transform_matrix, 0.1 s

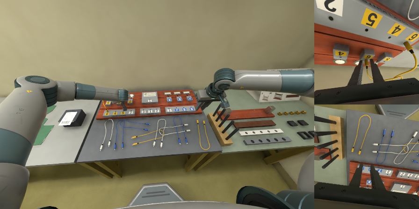R 545 -304 198, 26 0 -97, 0 100 0, 26. L 788 260 78, 62 36 -70, -49 87 1, 26. Base. Camera 136 -7 687, 68 -5 -73, -8 -100 0
right matrix: -0.966 0.000 0.258 0.545 0.000 1.000 0.000 -0.304 -0.258 0.000 -0.966 0.198; gripper: 0.026
left matrix: -0.614 -0.494 0.616 0.788 -0.342 0.869 0.357 0.260 -0.712 0.009 -0.702 0.078; gripper: 0.026
base: 0.000 0.000 0.000

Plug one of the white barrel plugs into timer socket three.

right matrix: -0.966 0.000 0.258 0.544 0.000 1.000 0.000 -0.304 -0.258 0.000 -0.966 0.198
left matrix: -0.639 -0.494 0.590 0.766 -0.339 0.869 0.360 0.246 -0.691 0.030 -0.723 0.096
